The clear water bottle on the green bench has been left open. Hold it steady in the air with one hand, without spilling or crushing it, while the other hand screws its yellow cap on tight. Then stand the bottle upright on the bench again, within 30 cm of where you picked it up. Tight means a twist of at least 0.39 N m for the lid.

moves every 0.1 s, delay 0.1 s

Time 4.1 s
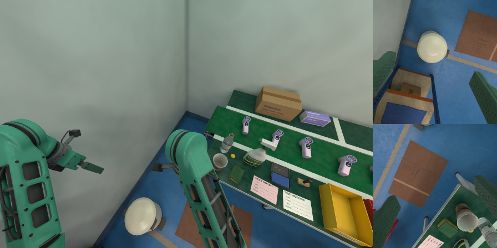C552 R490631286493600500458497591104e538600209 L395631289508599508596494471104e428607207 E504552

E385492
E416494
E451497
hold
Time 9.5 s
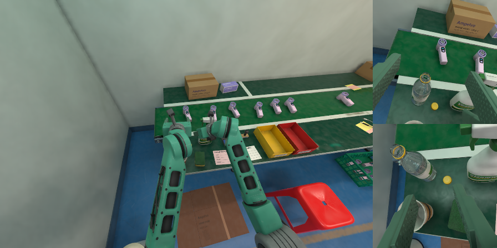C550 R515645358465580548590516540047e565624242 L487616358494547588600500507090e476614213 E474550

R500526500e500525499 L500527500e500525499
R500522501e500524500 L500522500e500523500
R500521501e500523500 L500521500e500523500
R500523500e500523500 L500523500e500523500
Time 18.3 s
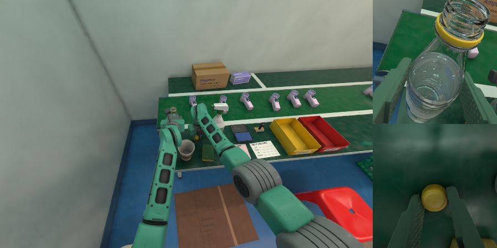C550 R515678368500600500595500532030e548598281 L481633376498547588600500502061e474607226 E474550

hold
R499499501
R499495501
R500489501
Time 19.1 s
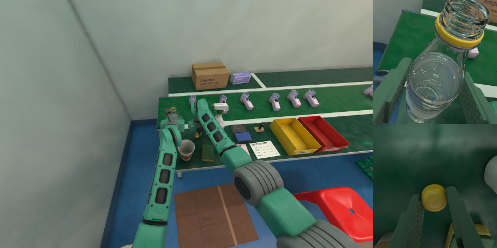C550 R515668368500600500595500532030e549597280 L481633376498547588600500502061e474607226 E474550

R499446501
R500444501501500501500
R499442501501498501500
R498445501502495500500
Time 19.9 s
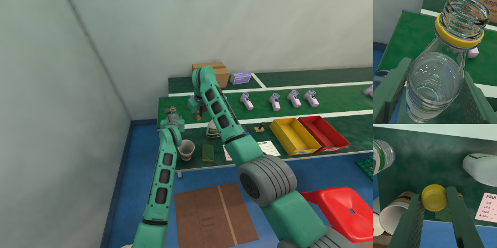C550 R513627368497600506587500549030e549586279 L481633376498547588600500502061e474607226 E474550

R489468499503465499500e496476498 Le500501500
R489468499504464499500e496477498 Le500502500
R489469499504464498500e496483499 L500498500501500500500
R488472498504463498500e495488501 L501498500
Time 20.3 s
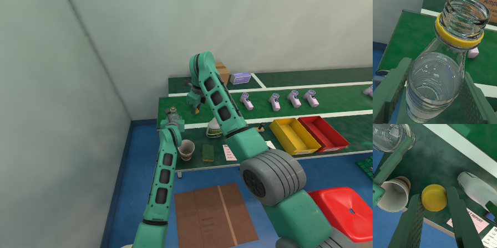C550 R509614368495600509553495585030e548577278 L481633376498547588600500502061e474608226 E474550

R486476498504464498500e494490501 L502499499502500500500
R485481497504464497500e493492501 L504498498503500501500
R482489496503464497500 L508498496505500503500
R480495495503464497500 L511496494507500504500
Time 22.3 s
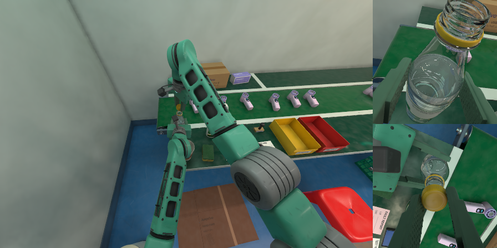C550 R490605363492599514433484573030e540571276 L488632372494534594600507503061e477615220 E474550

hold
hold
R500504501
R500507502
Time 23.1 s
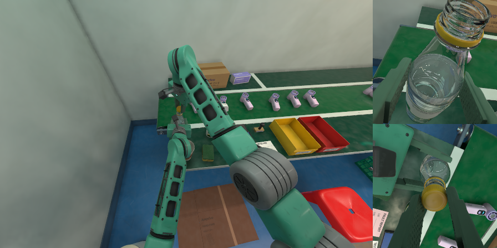C550 R490609364492599514433484573030e540573277 L488632373494534594600507503061e477615220 E474550

R500509502
R500507502
R499505501
R499505501500501500500
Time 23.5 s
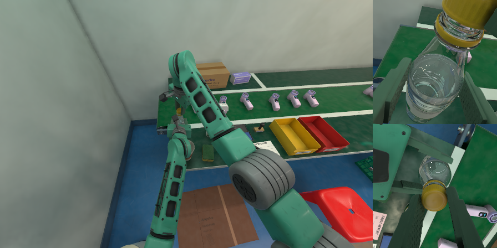C550 R490612365492599514433484573030e540575277 L488632373494534594600508503061e477615220 E474550

R500503501499510501500
R500503500498522503500
R500501500497536505500
R500502499496546506500
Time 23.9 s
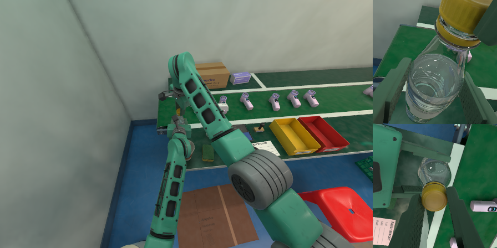C550 R490613365492599514449484585030e539576277 L488632373494534594600508503061e477615220 E474550

R500502499496553507500
R500502499496555508500
R500502499495557508500
R500502499495558508500
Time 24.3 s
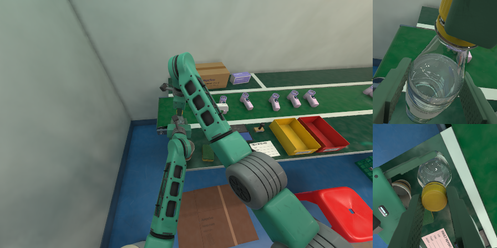C550 R490613365492599514521488597030e539580277 L488632373494534594600508503061e477615220 E474550

R499502499495557508500
R499502499495557508500
R498502499495557508500
R498502500495557508500
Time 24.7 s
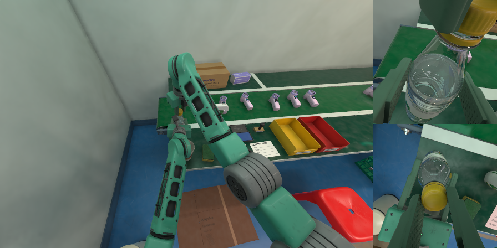C550 R490613364492599514586500551030e538583278 L488632372494534594600508503061e477615220 E474550

R498502500496557508500
R499502500496557508500
R499502500495557508500
R499503501495558508500
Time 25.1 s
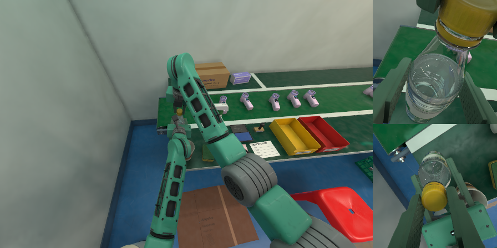C550 R489614364492599514596511474030e538585279 L488632373494534594600508503061e477615220 E474550

R499502501496558508500
R499502501496558508500
R499502501495557508500
R499502502495558508500
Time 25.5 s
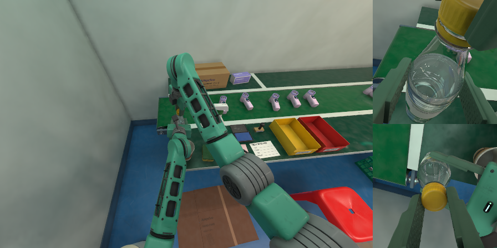C550 R489614364492599514545516412030e537587280 L488632373495534594600507503061e477615220 E474550

R499501502496558508500
R500502502496557508500
R500502501496554507500
R501502501496552507500
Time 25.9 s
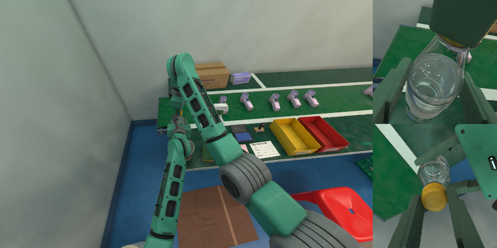C550 R489614365492599514467510406030e537588281 L488632373495534594600507503061e477615220 E474550

R501502501496548507500
R500502501496546506500
R500502501496542505500
R500502500497539505500
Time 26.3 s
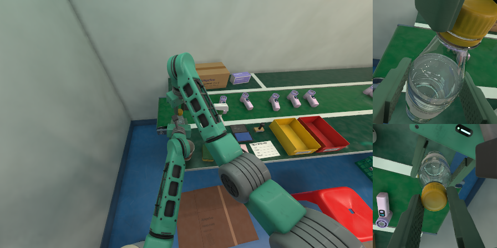C550 R489614365492599513417501445031e537589281 L488632373496534594600507501062e476615220 E474550

R500502500498535505500
R501502500498532505500
R500501500497528504500
R500500501498522504500
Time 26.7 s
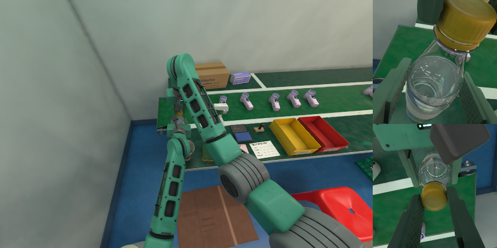C550 R489614365492599514401494487030e537590281 L488632373496534594600508502060e476615220 E474550

R500500501499514502500 L499499500501498500504
hold
hold
hold
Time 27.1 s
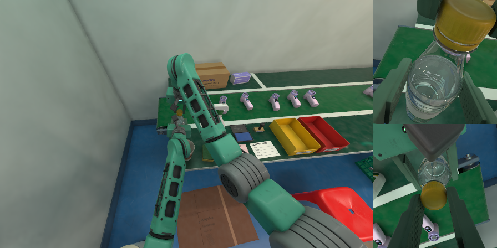C550 R489614365492599514400492502030e537590282 L488632373496534594600508502060e476615220 E474550

hold
hold
R500500500
hold
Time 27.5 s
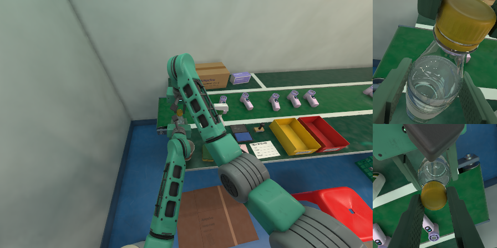C550 R489614365492599514400492502030e537590282 L488632373496534594600507502060e476615220 E474550

hold
R500500500500502501513
hold
hold
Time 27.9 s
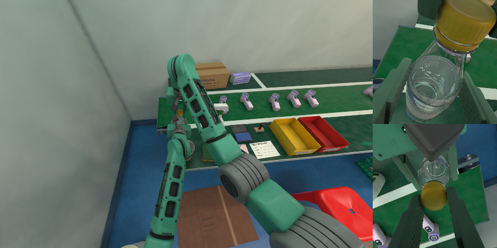C550 R489614365492599514400492502030e537590281 L488632373495534594600508502060e476615220 E474550

hold
R500499501
hold
R500496500
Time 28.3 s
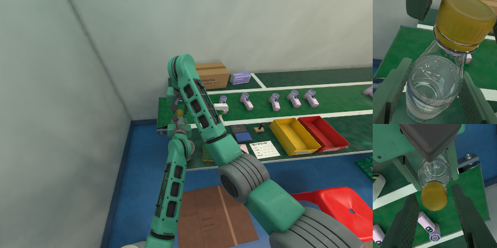C550 R489614365492599514400491503043e537590281 L488632372494534594600508504060e477615220 E474550

R500491499
R504485498501499500500 L501500501500500500500
R510481496504497500500 L502501502499500499500
R519483494509494500507 L505505504497500498500
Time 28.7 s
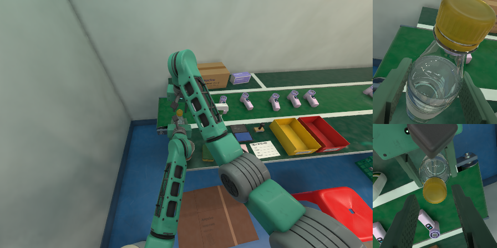C550 R490610365492599515400491502043e537590282 L488632373494534594600507504060e477615220 E474550

R528489492514491500500 L510511506495500498500
R534496492517489500511 L514516508494500497500
R537498491519488501500 L516519509493499496500
R536498491519488501508 L513518509494499496500
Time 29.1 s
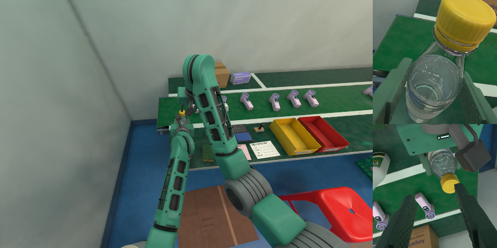C550 R502606361487593534401491487054e543602275 L492638375495541591600504503060e478611224 E474550

R535498491518489501500 L509516507495500497500
R528498493515491500500 L505514504
R520499495511494500500 L502511501
R510499498506496500500 L501508500499500500500
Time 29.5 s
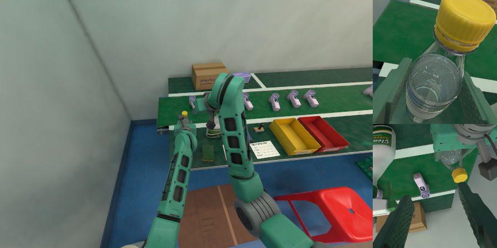C550 R515605358480583552404495471059e553619264 L496644378497547588600500504060e480605230 E474550

L500503501
R501499501
hold
R500500500
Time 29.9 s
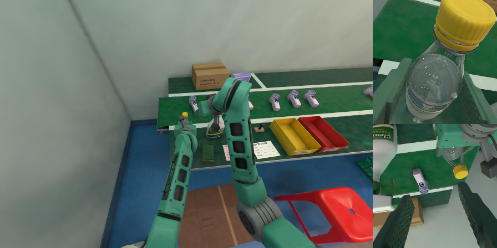C550 R517605357478581555405496469059e555622262 L496646378497548588600500504060e480604230 E474550

hold
hold
L500501500500500500518
hold
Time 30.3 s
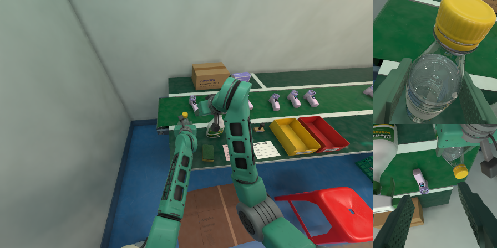C550 R516605357479581555405496469059e555621262 L496646378497548588600500504060e480604230 E474550

hold
hold
hold
L500501500
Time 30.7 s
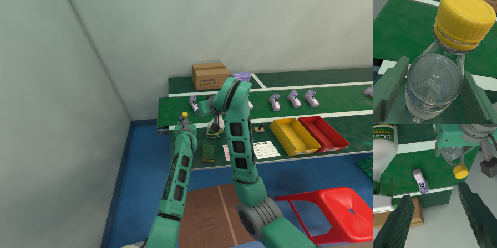C550 R516605357479581555405496469059e555621262 L496646378497548588600500504071e480604230 E474550

hold
hold
L500500499500500500505
L500499495
L500497488500500500511
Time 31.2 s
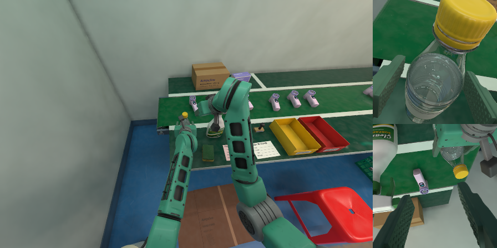C550 R516605357479581555405496469059e555621262 L496646378497548588600500504078e480604230 E474550

L501492476
L502487466500500500506
L502479458
L501473456
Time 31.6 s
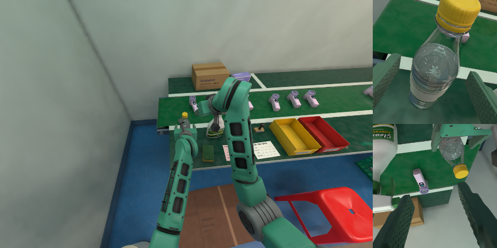C550 R516605358478581555405496469059e555621262 L496643369497548588600500504090e479613221 E474550

L501469456
L501471460
L501476469
L501484479
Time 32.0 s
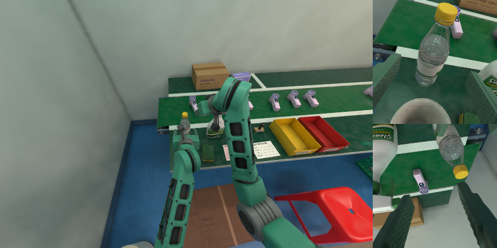C550 R516605357478581554405496469059e555621262 L497632351497547588600500503090e478623206 E474550

L500492490
hold
hold
hold
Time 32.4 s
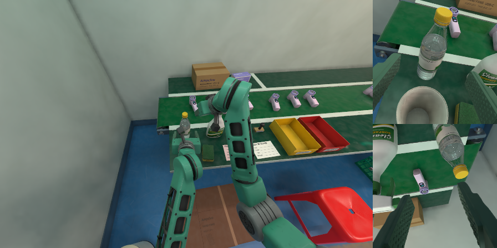C550 R516605357478581555405496469059e555621262 L497628345497548588600500504090e477624202 E474550

L500500500
hold
hold
L500501499
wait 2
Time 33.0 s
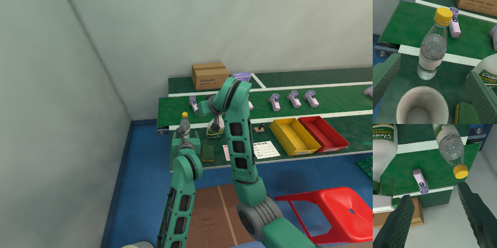C550 R516605357479581555405496469059e555621262 L497628345497548588600500504090e477624202 E474550

hold
hold
hold
hold
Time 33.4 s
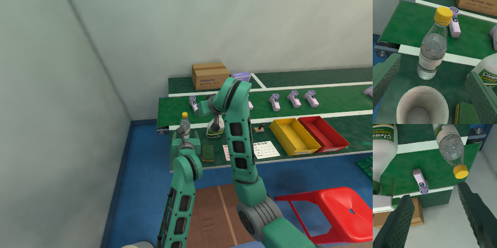C550 R516605357479581555405496469059e555621262 L497628345497548588600500504090e477624201 E474550

hold
hold
hold
hold
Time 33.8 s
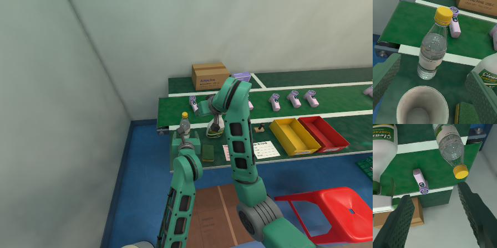C550 R516605357479581555405496469059e555621262 L497628345497548588600500504090e477624201 E474550

done
